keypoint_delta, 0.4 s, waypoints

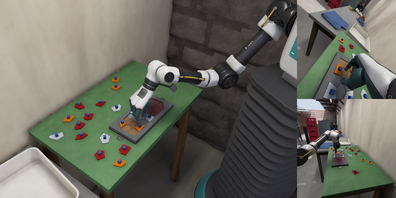R -7 804 841, -6 100 4, -65 -1 -76, 12, tips 15 28 124, 15 65 126, 7 44 70, -10 41 62, -22 40 55. Base. Camera 1726, 2 64 77, 100 -3 0

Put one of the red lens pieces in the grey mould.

R525498607505498517489498539t500500500i500500500m500500504r500500505l501500503 B500500500
